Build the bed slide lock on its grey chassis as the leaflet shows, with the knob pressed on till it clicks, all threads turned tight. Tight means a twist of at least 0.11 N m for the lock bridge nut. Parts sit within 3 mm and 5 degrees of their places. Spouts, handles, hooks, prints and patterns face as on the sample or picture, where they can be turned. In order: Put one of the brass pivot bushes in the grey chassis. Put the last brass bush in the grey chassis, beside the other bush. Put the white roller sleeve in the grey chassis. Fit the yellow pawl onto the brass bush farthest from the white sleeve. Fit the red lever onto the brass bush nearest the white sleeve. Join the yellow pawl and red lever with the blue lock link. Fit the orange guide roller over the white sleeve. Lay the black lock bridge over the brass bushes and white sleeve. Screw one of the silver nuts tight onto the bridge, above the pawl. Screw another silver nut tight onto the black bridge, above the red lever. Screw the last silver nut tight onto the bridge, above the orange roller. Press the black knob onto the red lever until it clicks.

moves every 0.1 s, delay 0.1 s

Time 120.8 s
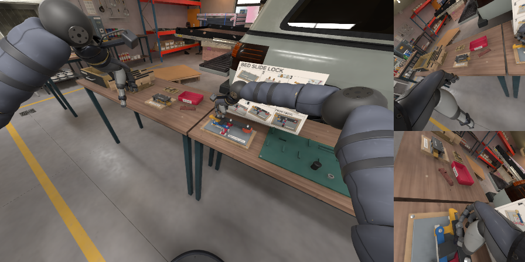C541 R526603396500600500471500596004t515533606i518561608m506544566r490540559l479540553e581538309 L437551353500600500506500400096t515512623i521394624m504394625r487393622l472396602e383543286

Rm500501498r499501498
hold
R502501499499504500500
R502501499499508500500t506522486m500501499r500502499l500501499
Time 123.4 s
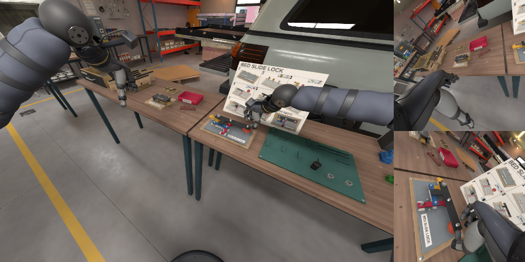C541 R562596365499600501482499598015t517526607i517569608m506543574r490541564l478540558e620536276 L437551353500600500506500400096t515512623i521394624m504394625r487393622l472396602e383543286

R542502464499496500500r500499501
R543502464499497500500r500499501l500499501
R543502464499497500500
R542501464499496499500
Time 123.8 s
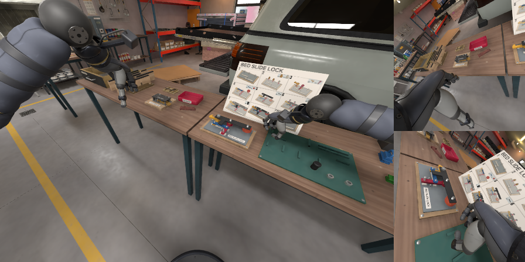C541 R578597351499600500478499597015t517526607i517569608m506543574r490540566l479540559e629544260 L437551353500600500506500400096t515512623i521394624m504394625r487393622l472396602e383543286

R542501464499496499500
R542501464500497500500
R542502464500497500500
R542502464499497500500
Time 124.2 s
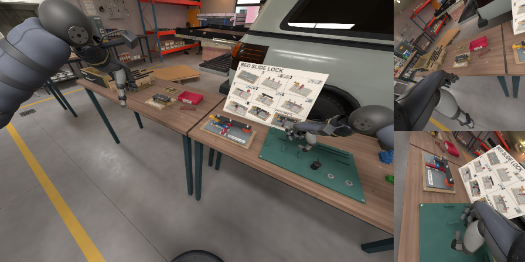C541 R599597333499600501472499596015t517526607i517569608m506543574r490540566l478539560e634561234 L437551353500600500506500400096t515512623i521394624m504394625r487393622l472396602e383543286

R542502464499497500500
R542502464499497500500e492528466
R542502464499497499500
R542503465500497499500
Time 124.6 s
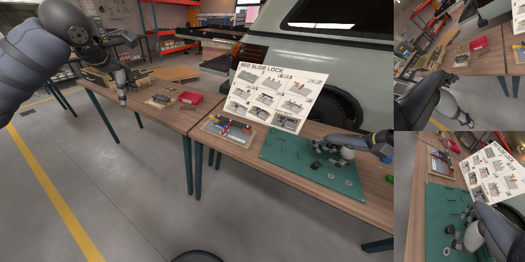C541 R617598318499600500468500595015t517526607i517569608m506543574r490540566l478539560e631573218 L437551353500600500506500400096t515512623i521394624m504394625r487393622l472396602e383543286

R539507467
R528516476499498500500
R517524486e494511489
R507523494
